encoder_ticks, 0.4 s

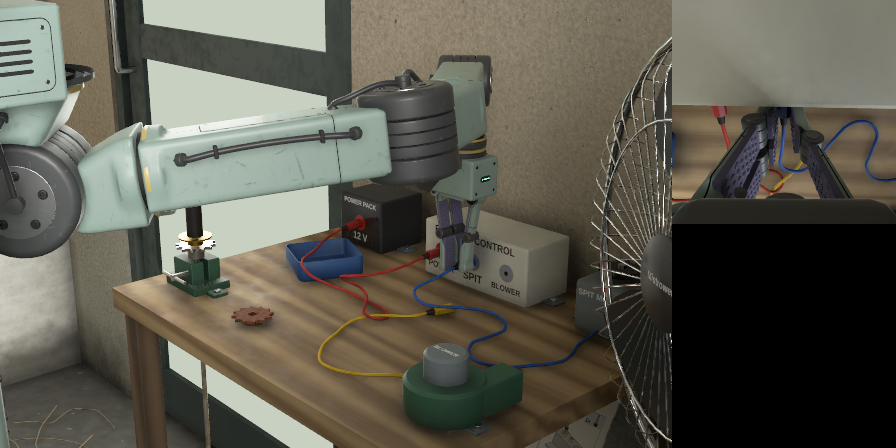R joints 37 96 -94 78 -83 88 -140, 830 14 56, 0 0 -100, 0 -100 0, 11. Torso joints 618. Base. Camera -126 -869 520, 61 73 -30, 77 -64 -2
2473,3140,983,2931,1101,3048,454,11,618,0,0,2048

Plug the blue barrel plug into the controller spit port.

2477,3142,982,2940,1096,3044,459,26,618,0,0,2048
